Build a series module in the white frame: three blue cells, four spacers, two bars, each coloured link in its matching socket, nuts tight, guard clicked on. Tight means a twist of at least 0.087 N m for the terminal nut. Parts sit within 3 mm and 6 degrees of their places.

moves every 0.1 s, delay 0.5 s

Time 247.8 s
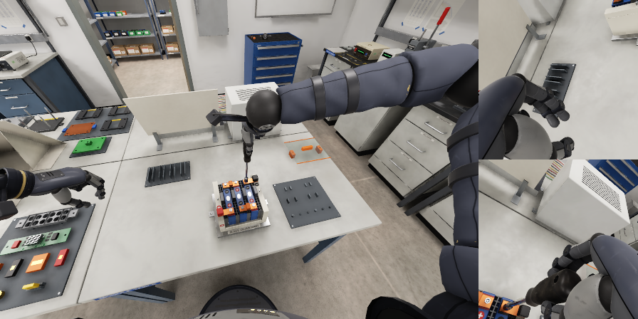C548 R504592348500600501506500600026t515525624i524566625m506566625r490542556l478542551e579520309 L392607310500600499447499415019t515470624i524436625m507436625r490460566l478461560e359558214

R500500499499553499500e462495497
R499500499500543500500e473495496
R499500499500534500500
R501500499500531500500e481495495
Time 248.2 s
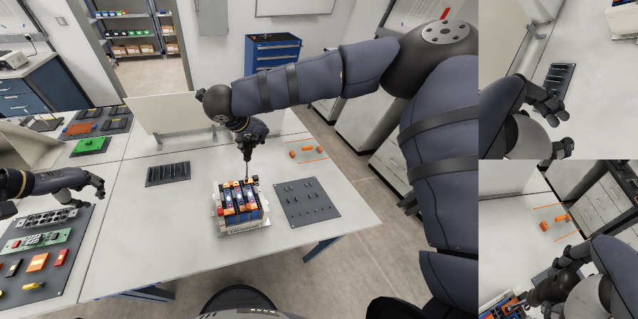C548 R504592348500600501581500559026t515525624i524566625m506566625r490542556l478542551e559521314 L392607310500600499447499415019t515470624i524436625m507436625r490460566l478461560e360558214

R502500501500523501500e480485490
R500500501500510501500
hold
hold
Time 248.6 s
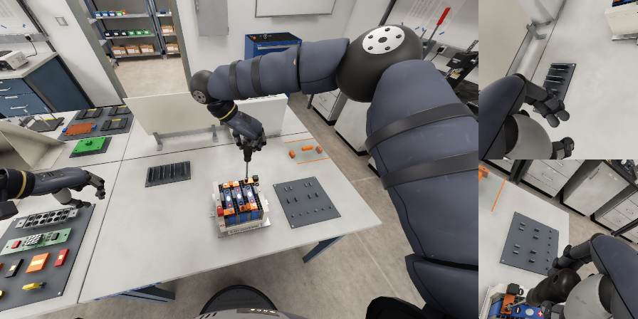C548 R504592348501600501599499486026t515525624i524566625m506566625r490542556l478542551e544521314 L392607310500600499447500415019t515470624i524436625m507436625r490460566l478461560e360558214

Rt503516496m499493498r500501500
R501500500500498500500t501508498i499496499m500497499
R501500500500497500500t499500500i500501500m501500500r500499500
R500500500500497500500t500498500i500502500m500502500r500499500e504503502
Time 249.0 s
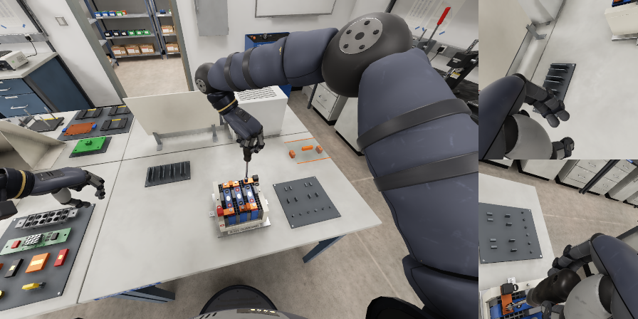C548 R504592348500600501589500454026t515525624i524567625m506566625r490542556l478542551e537518311 L392607310500600499447499415019t515470624i524436625m507436625r490460566l478461560e360558214

R500500500500494500500t500497500i500503500m500503500e507506504
R501500500500475500500t500497500i500504500m500504500e516505505
R501500500500454500500t500494500i500508500m500508500r500499502l500499501
R500500500500445500500i500506500r500499506l500499503
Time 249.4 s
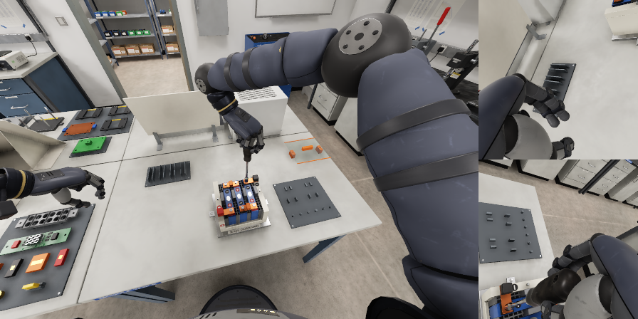C548 R504592348501600500590500455026t515525624i524567625m506566625r490543556l478542551e537518311 L392607310500600499447500415019t515470624i524436625m507436625r490460566l478461560e360558214

R500499499500444500500t500497500l501497504
R500499499500444500500l501499505
R501500500500444500500r500500502
R501500500500444500500r500500502l500500503
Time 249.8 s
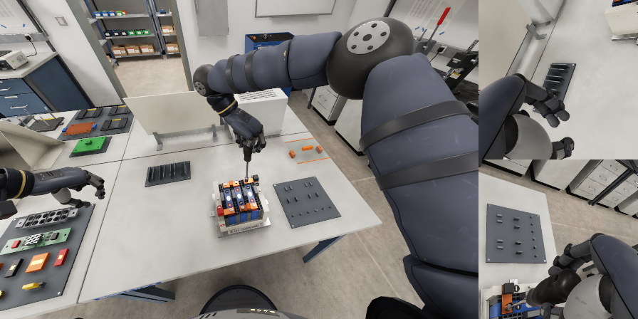C548 R504592348501600500596499473033t515522624i524570626m506569625r490542556l478541551e541520313 L392607310500600499447500415019t515470624i524436625m507436625r490460566l478461560e360558214

R501500500500444500500r500500502
R501499500500443500500r500500502l500500502e552502489
R501500499499444500500r500500502
R500500499499449500500r500500502
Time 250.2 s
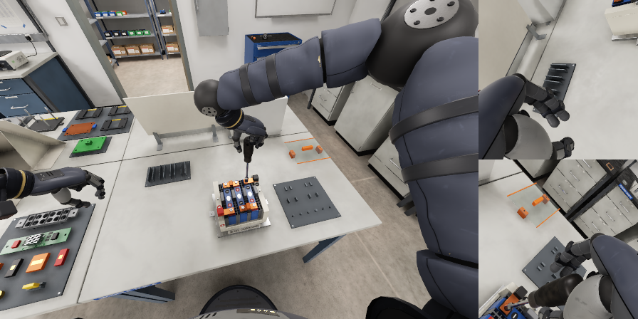C548 R504592348500600500584499555044t515517624i524576626m506576625r490540562l479539555e553514311 L392607310500600499447500415019t515470624i524436625m507436625r490460566l478461560e360558214

R500501501500453501500e538514490
R501500502500458501500
R501500502499463501500
R501500501499466501500
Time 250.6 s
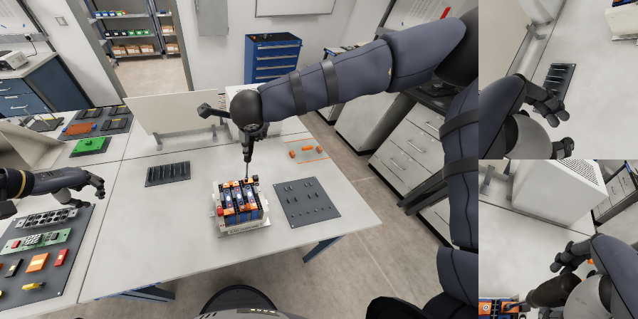C548 R504592348501600500512500599044t515517624i524576626m506576625r490540564l478539558e574513307 L392607310500600499447500415019t515470624i524436625m507436625r490460566l478461560e360558214

R500500501500467501500e514529503
R500501501500466500500e510541508
R501501501499464500500
R501501501499462500500
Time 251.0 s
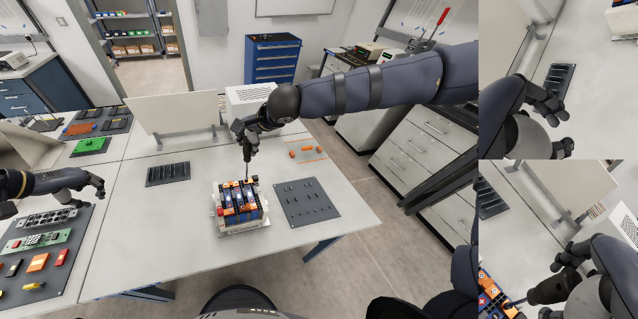C548 R504592347501600501443500582044t515517624i524576626m506576625r490540566l478539559e590518303 L392607310500600499447500415019t515470624i524436625m507436625r490460566l478461560e359558214

R500500501500458500500
R500500500500453500500
R500500500500448500500e464515520
R499501500500445500500
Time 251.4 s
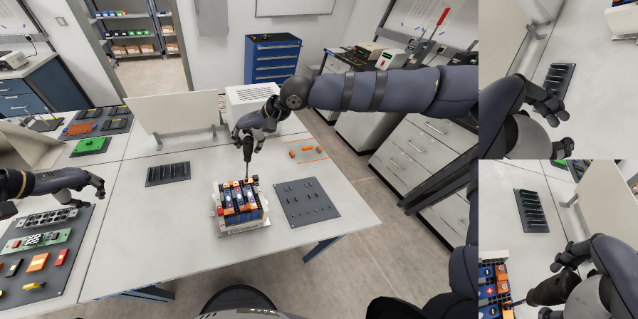C548 R504592348501600501410500543044t515517624i524576626m506576625r490540566l478539559e597531304 L392607310500600499447500415019t515470624i524436625m507436625r490460566l478461560e360558214

R499500500500443499500
R499501500500444499500e443499516
R499500500500460499500
R500499500501483499500
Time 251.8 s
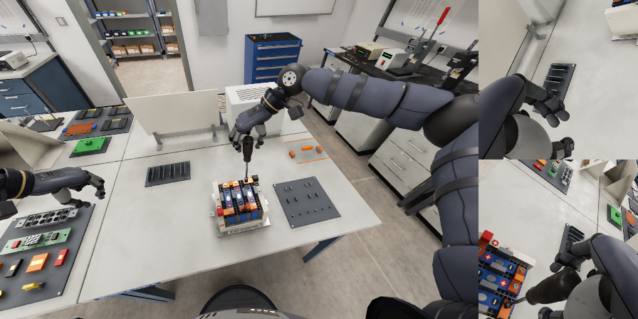C548 R504592348501600500402501481044t515517624i524576626m506576625r490540566l478539559e591543310 L392607310500600499447500415019t515470624i524436625m507436625r490460566l478461560e359558214

hold
hold
hold
hold
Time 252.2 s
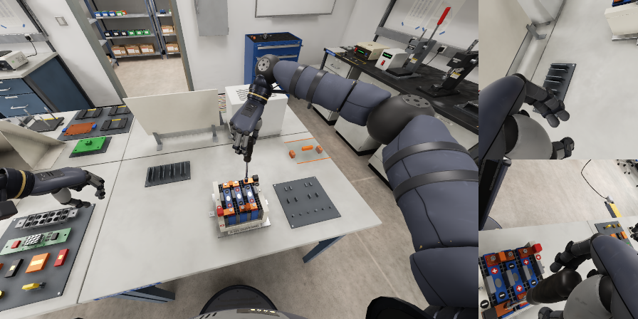C548 R504592348499600500449499414044t515517624i524576626m506576625r490540566l478539559e570546318 L392607310500600499447499415019t515470624i524436625m507436625r490460566l478461560e360558214

hold
R499500500
R500500500
hold
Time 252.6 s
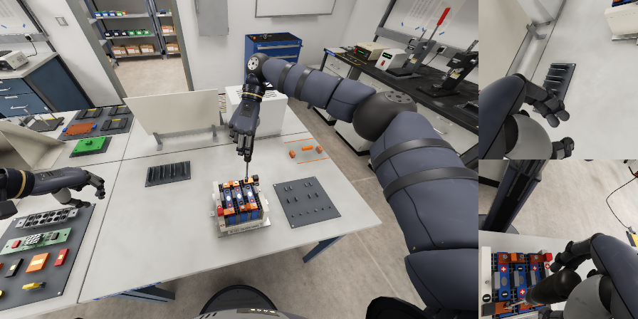C548 R504592348500600500463500407044t515517624i524576626m506576625r490540566l478539559e565546319 L392607310500600499447500415019t515470624i524436625m507436625r490460566l478461560e360558214

hold
hold
Rt500505500i500494500m500495500
hold
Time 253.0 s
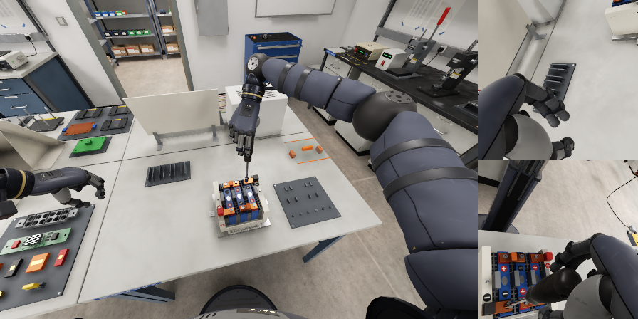C548 R504592348500600500463501407044t515517624i524576626m506576625r490540566l478539559e566545319 L392607310500600499447500415019t515470624i524436625m507436625r490460566l478461560e360558214

Ri500494500m500495500
Rt500504500i500494500m500495500
Ri500494500m500495500
Rt500503500i500494500m500495500
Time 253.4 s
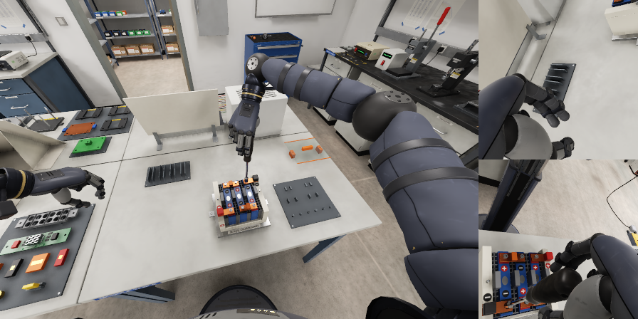C548 R504592348500600501463501407043t515517624i524576626m506576625r490540566l478539559e565545319 L392607310500600499447500415019t515470624i524436625m507436625r490460566l478461560e360558214

Rt500504500i500494500m500495500
Rt500499500i500499499m500495500
Rt500501500i499497499m500499500
Rt501509498i499495498m500498498r500500499l501500499
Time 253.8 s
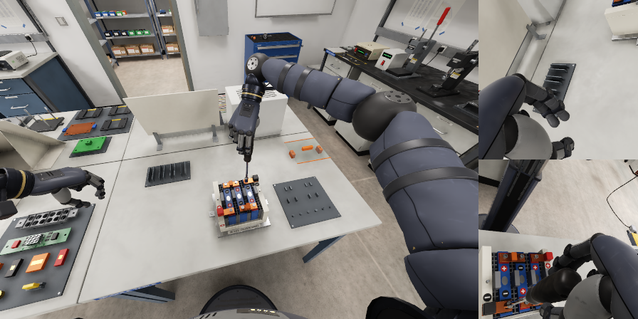C548 R504592348500600501463501407030t515523624i524568626m506569625r490540566l478539559e565546319 L392607310500600499447500415019t515470624i524436625m507436625r490460566l478461560e360558214

Rt501518496i499492498m500495497r500500497l501500497
Rt502521495i499490498m500493497
R500500500500507500500i498490497m499492497r500500497l501500497
R500500500500529500500i498489497r500500497
R501500500500548500500l500500498e546498489
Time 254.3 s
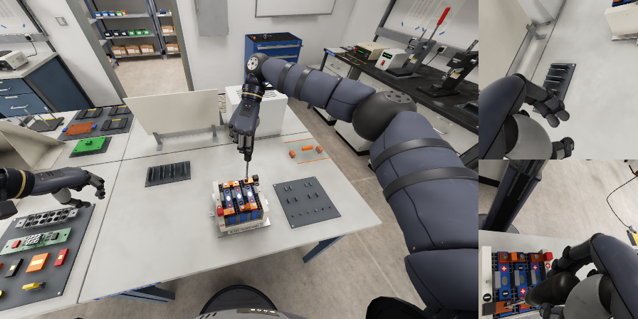C548 R504592348500600501462501407027t515522625i524564625m506564626r490540566l478539559e565546319 L392607310500600499447500415019t515470624i524436625m507436625r490460566l478461560e360558214

R503500499500556500500r500500497l500500498
R502500499500557500500
R501500499500554501500r500501497l500501498e543487479
R499500500501551501500e532475480
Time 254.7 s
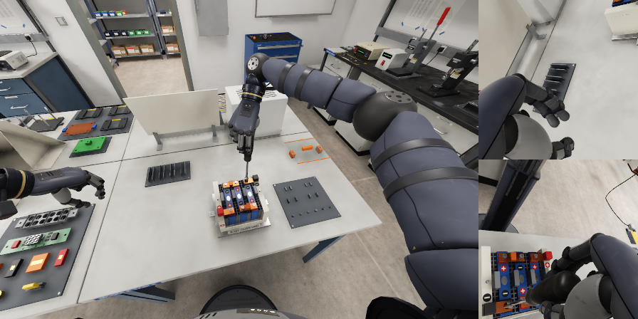C548 R504592348500600501459501409023t515525624i524563626m507564625r490540563l479539556e566546318 L392607310500600499447500415019t515470624i524436625m507436625r490460566l478461560e360558214

R498500500501545501500e520469483
R499500499500538501500r500501498l500501499
R501500499500535500500
R501500500501535500500e496466491
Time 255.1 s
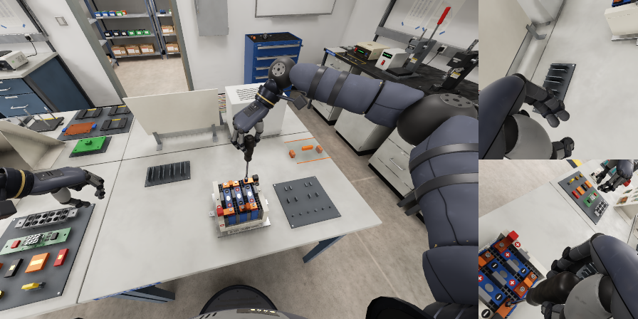C548 R504591348502600500406502465023t514525624i524563626m506564625r490540560l479539554e586544312 L392606310500600499447499415019t515470624i524436625m507436625r490460566l478461560e359558214

R500500500501534500500r499501499l500501499
R499500499500534500500e492491501
R499500500500536500500e492508508
R500500501500541500500
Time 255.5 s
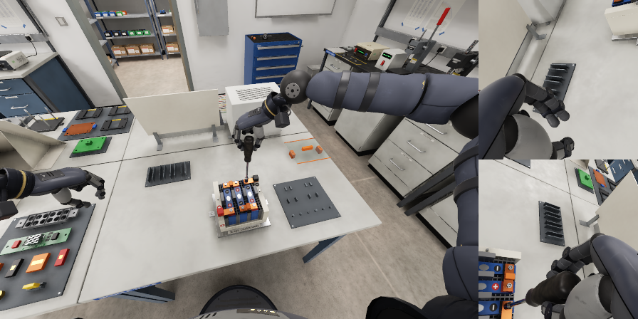C548 R504592348501600499405501532023t514525624i524563626m506564625r490541557l478541552e596533305 L392607310500600499447500415019t515470624i524436625m507436625r490460566l478461560e360558214

R501500501500546500500
R500500500500551500500e459486513
R499500500500556499500
R499500500500558499500
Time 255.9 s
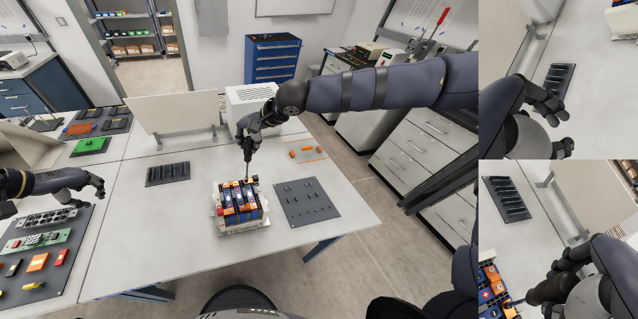C548 R504592348501600499433501574023t514525624i524563626m506564625r490542556l478542551e593523303 L392607310500600499447500415019t515470624i524436625m507436625r490460566l478461560e360558214

R499500500500558499500e447498512
R500500500500558499500
R501500499500558499500e455509508
R501500498499558499500e459507504
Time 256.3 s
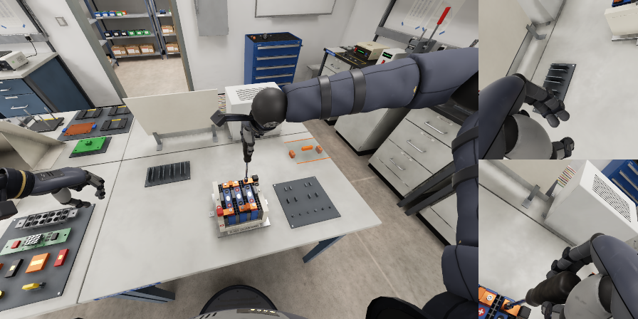C548 R504592348499600499495501600023t514525624i524563626m506564625r490542556l478542551e582521308 L392607310500600499447499415019t515470624i524436625m507436625r490460566l478461560e359558214

R500500498499557499500e462502500
R499500499499548500500e470499498
R499500500500536500500e479498497
R501500500500530500500t504519495r500501500e485500498
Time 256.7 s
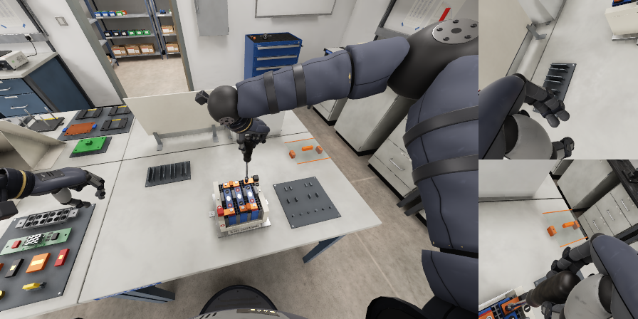C548 R504592348499600500574500568023t514525624i524563626m506564625r490542556l478542551e561520313 L392607310500600499447500415019t515470624i524436625m507436625r490460566l478461560e360558214

R501500499499527500500e481492494
R500500500499518500500e482488492
R500500500500507500500
R500500500
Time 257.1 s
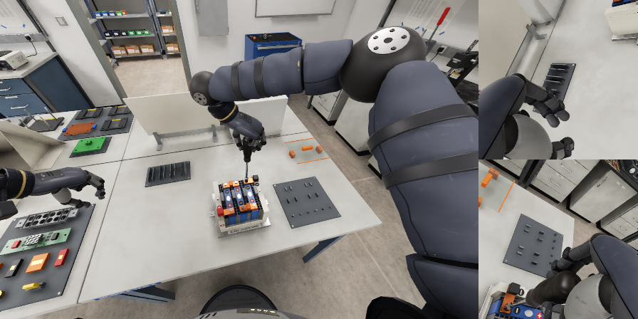C548 R504592348500600500600500492023t514525624i524563626m506564625r490542556l478542551e546522314 L392607310500600499447499415019t515470624i524436625m507436625r490460566l478461560e360558214

hold
R501500500t503516496i498491497m500494498
R501500500500499500500t501507499i499496499m500497499
R500500500500498500500t500499500i500501500m500501500
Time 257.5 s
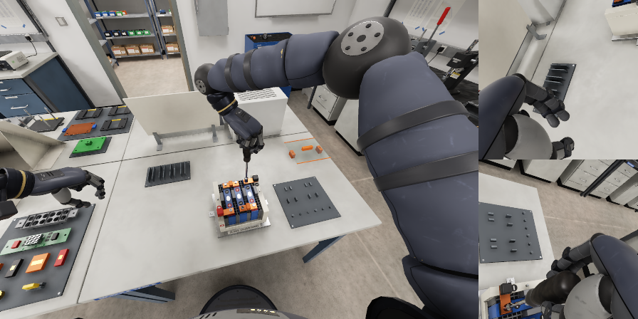C548 R504592348501600500590499455023t515525624i524563626m506564625r490543556l478542551e537519312 L392607310500600499447500415019t515470624i524436625m507436625r490460566l478461560e359558214

R500500499500497500500t500498500i500502500m500502500e504503502
R500500499500495500500t500497500i500503500m500503500e506505503
R501501500500479500500t500496500i500504500m500504500e514506505
R501500501500458500500t500492500i500512500m500509500r500498503l500498503
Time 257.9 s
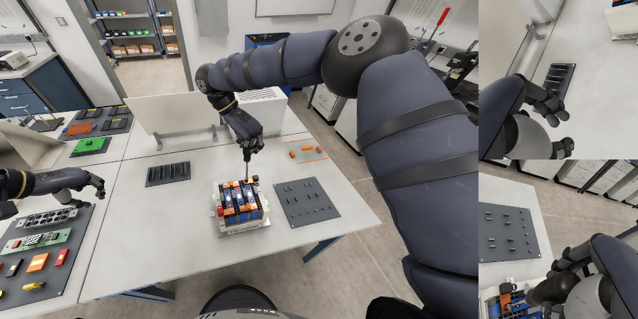C548 R504592348500600500589499454023t515525624i524563626m506564625r490543556l478542551e537519312 L392607310500600499447500415019t515470624i524436625m507436625r490460566l478461560e360558214

R501499500500446501500t500495500i500510500m500508500r500497504l500499503
R500499499500443500500t500498500m500506500r500498506l501498505e528487496
R500499499500444500500l501500503
R500500500500444500500l500500503
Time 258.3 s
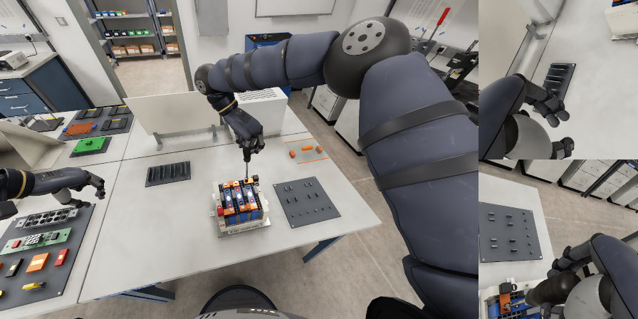C548 R504592348500600500591499459028t515523625i524566626m506566625r490543556l478542551e539519312 L392607310500600499447500415019t515470624i524436625m507436625r490460566l478461560e360558214

R501500500500444500500r500500502l500500502e543490492
R501500500500444501500r500500502
R501500500500444501500r500500502l501500501e552502489
R501500500500444500500r500500502l501500501
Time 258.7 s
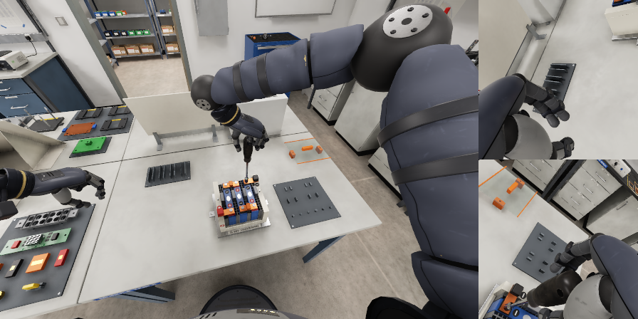C548 R504592348500600500595500532044t515517625i524576626m506575625r490540560l478540554e549516312 L392607310500600499447500415019t515470624i524436625m507436625r490460566l478461560e360558214

R501500500500447500500e548512488
R501500500499452501500l500499501
R501500501499457501500r500500501
R501500502500462501500e522513494
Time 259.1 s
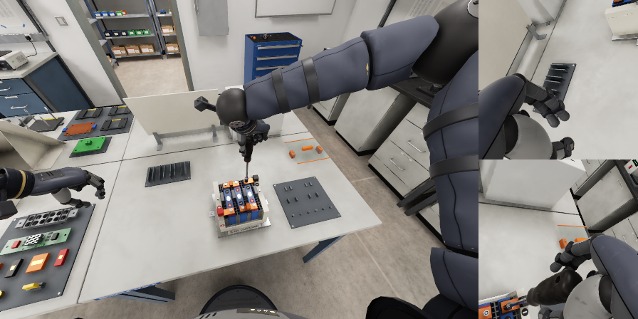C548 R504592348500600500538500593044t515517625i524577626m506576625r490540564l478540557e568513309 L392607310500600499447500415019t515470624i524436625m507436625r490460566l478461560e360558214

R500501501500466501500
R500500501499467501500e512525503
R500500502499466501500e513541507
R501501502500464501500
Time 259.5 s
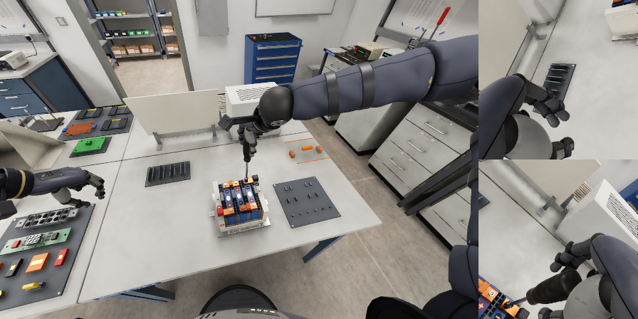C548 R504592347501600500459501591044t515517625i524577626m506576625r490540565l479540559e587517304 L392607310500600499447500415019t515470624i524436625m507436625r490460566l478461560e359558214

R502501501500463500500
R501500500500459500500
R499500499500454500500
R499501500500449500500e467517519
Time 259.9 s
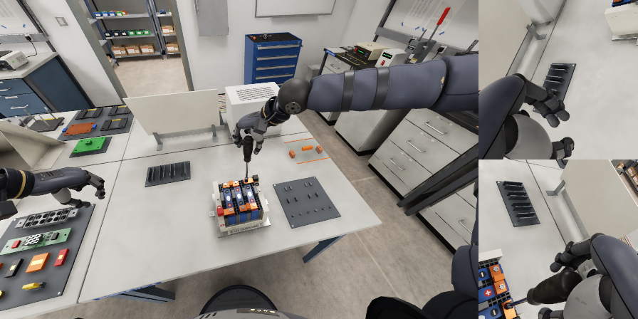C548 R504592347501600500417501556044t515517625i524577626m506576625r490540566l478539559e595525303 L392607310500600499447500415019t515470624i524436625m507436625r490460566l478461560e360558214

R499501501500445500500
R499500501500444500500
R500500500500443499500e443501517
R500500499500456499500
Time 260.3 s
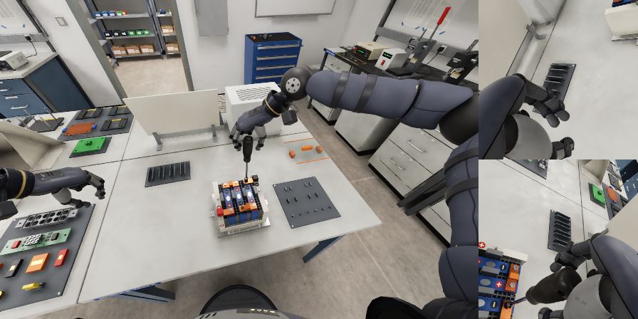C548 R504592348500600500400500503044t515517625i524577626m506576625r490540566l478539559e594540307 L392607310500600499447499415019t515470624i524436625m507436625r490460566l478461560e359558214

R499499499500479499500
hold
R502500500501499499500
hold
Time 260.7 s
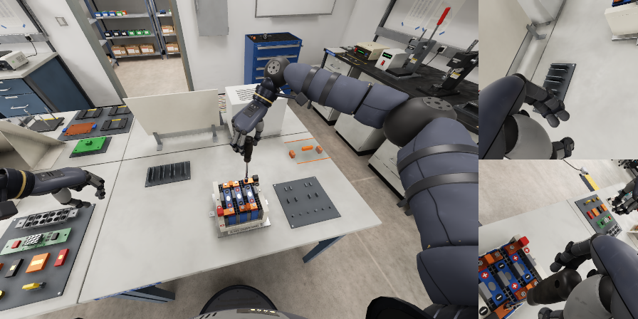C548 R504592348499600500429499430044t515517625i524577626m506576625r490540566l478539559e577547316 L392607310500600499447499415019t515470624i524436625m507436625r490460566l478461560e360558214

hold
hold
Rt500505500i500494499m500496500
Rt500506500i500493499m500495500
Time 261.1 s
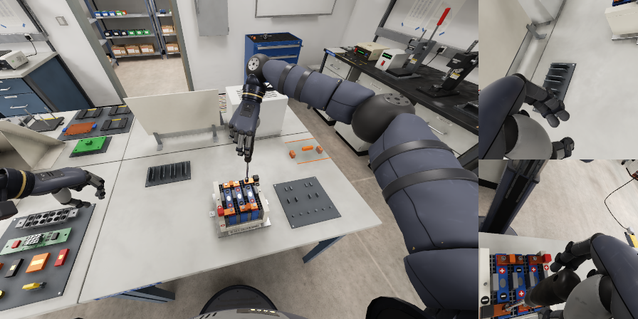C548 R504592347500600499462499407044t515517625i524577626m506576625r490540566l478539559e566547319 L393607310500600499447500415019t515470624i524436625m507436625r490460566l478461560e360558214

Ri500494500
Rt500505500i500496500m500495500
Rt500505500i500495500m500495500
Rt500505500i500495500m500495500
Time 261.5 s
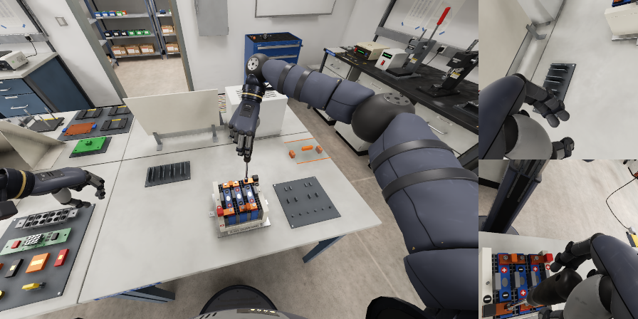C548 R504592348500600500463500407044t515517625i524577626m506576625r490540566l478539559e565547319 L392607310500600499447499415019t515470624i524436625m507436625r490460566l478461560e360558214

Rt500500499i499500500m500498500
R501500500t501508498i499497499m500498499r500500499
Rt501516496i499494498m500495498r500500497l501501498
Rt502521495i499491498m500492497
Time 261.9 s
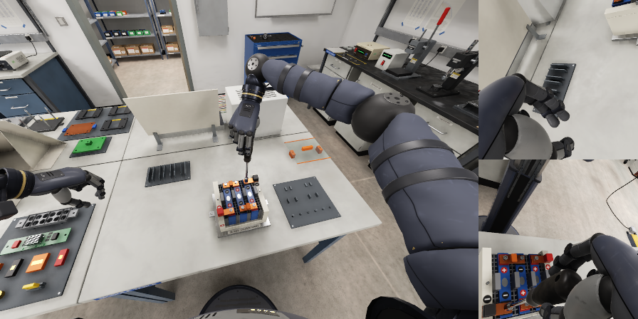C548 R504592348500600500463500407032t515523625i524569625m506571625r490540566l478539559e565546319 L392607310500600499447500415019t515470624i524436625m507436625r490460566l478461560e360558214

R500500500500504500500t502519495r500500497l501501497
R500500500501525500500i499490498m500491497r500500497e524499496
R500500500501546500500i499490497l500500498
R502500500500556500500r500500497l500500498e554496483
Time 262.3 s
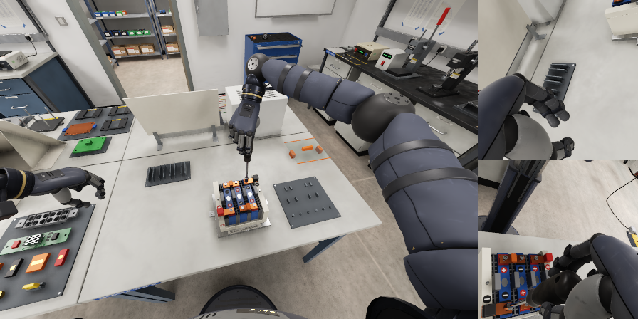C548 R504592348500600500463500407029t515524624i523568625m506568625r490540566l478539559e565546319 L392607310500600499447500415019t515470624i524436625m507436625r490460566l478461560e360558214

R502500500500557501500
R501500499501554501500r500501497l500501498e544487479
R499500499501550501500
R498500499500545501500r500501498l500501498e523472482
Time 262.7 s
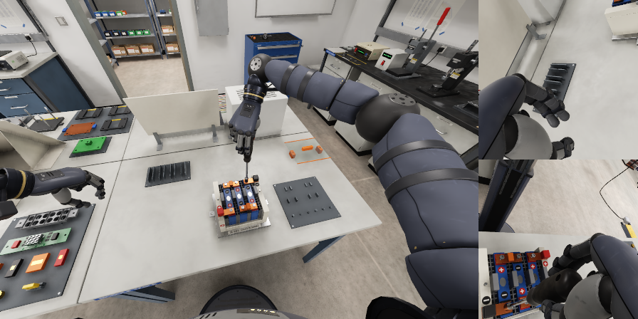C548 R504592348501600500449501414026t515527624i524568626m506568625r490540562l479540556e570546318 L392607310500600499447500415019t515470624i524436625m507436625r490460566l478461560e360558214

R499500500500539501500
R500500500501536501500r500501498l500501498e504468489
R501500500501535501500
R500500500500534501500
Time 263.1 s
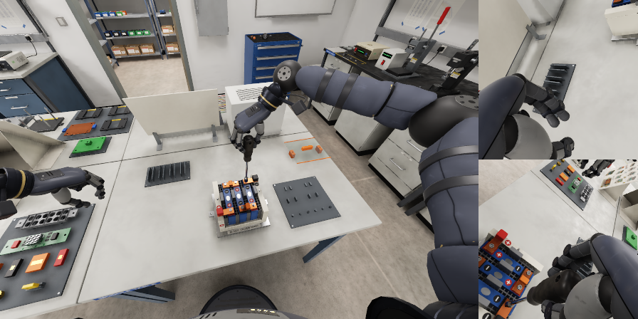C548 R504592348501600500402501480026t515526624i524567625m506567625r490540559l478541554e590543310 L392607310500600499447500415019t515470624i524436625m507436625r490460566l478461560e359558214

R499500499500534500500e491486500
R499500500500535500500
R500500501500539500500
R500500501500544500500
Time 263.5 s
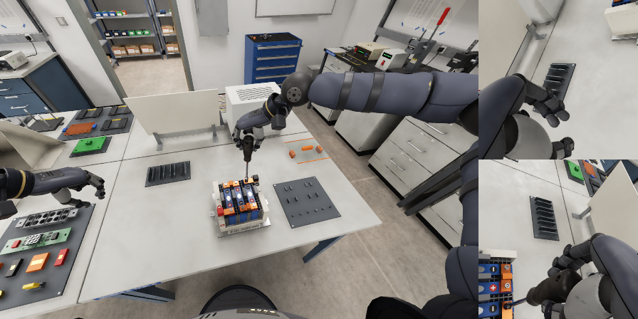C548 R504592348501600500409500541026t515526624i524567625m506568625r490541557l478542551e597530304 L392607310500600499447500415019t515470624i524436625m507436625r490460566l478461560e360558214

R499500500500548500500
R499500500500553500500e453488514
R499500501500557500500
R499500500500558499500e446496512
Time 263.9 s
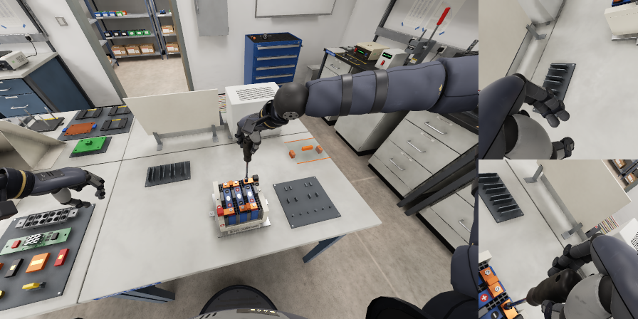C548 R504592348500600501441500581026t515526624i524567625m506568625r490542556l478542551e593523303 L392607310500600499447499415019t515470624i524436625m507436625r490460566l478461560e360558214

R499500500500558499500
R500500500500558500500e454507508
R501500499499558500500
R501500499499558500500e464511505
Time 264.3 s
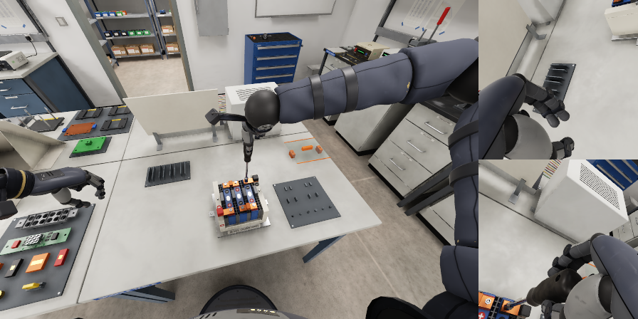C548 R504592348500600500509500600026t515526624i524567625m506568625r490542556l478542551e578518308 L392607310500600499447499415019t515470624i524436625m507436625r490460566l478461560e359558214

R500500499499551500500e468503500
R499500499500539500500e477500498
R499500499500530500500
R500500499499527500500e487500498
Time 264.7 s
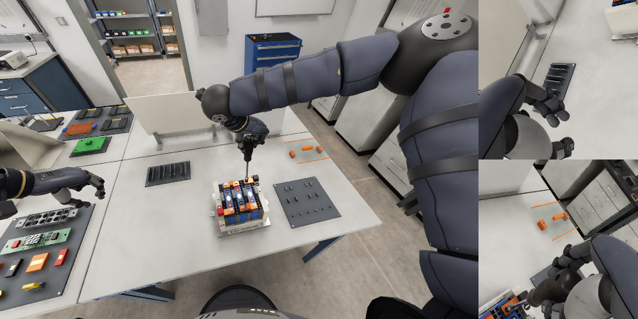C548 R504592348500600501582499557026t515526624i524567625m506568625r490542556l478542551e557519313 L392607310500600499447499415019t515470624i524436625m507436625r490460566l478461560e360558214

R501500500499524500500e478484489
R501500501500514500500
Re494494496
hold
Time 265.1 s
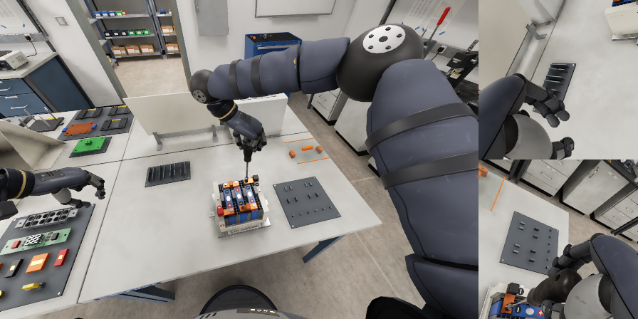C548 R504592348500600501599500486026t515526624i524567625m506568625r490542556l478542551e544521314 L392607310500600499447499415019t515470624i524436625m507436625r490460566l478461560e360558214

hold
hold
hold
R500499499
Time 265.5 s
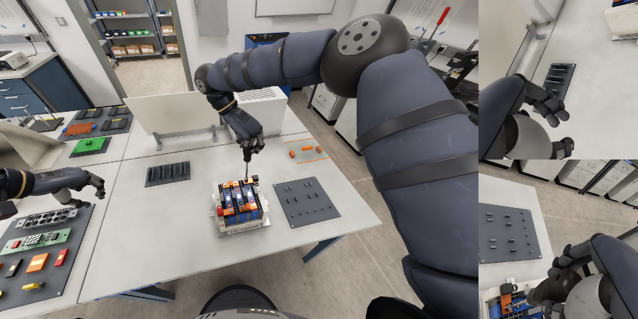C548 R504592348501600500589499454026t515526624i524567625m506568625r490542556l478542551e537518311 L392607310500600499447499415019t515470624i524436625m507436625r490460566l478461560e360558214

R501499499
hold
hold
Rt503517495r500501500
